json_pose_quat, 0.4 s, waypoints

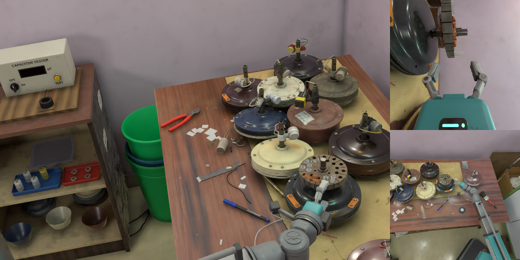R 410 781 897, -10 99 0, 0 0 100, 58. Camera 820 -99 1811, -55 60 -58, 79 60 -13
{"arm": {"position": [0.410, 0.781, 0.897], "rotation": [0.036, 0.036, -0.705, -0.707], "gripper": 0.058}}

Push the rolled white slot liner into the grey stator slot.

{"arm": {"position": [0.409, 0.798, 0.897]}}
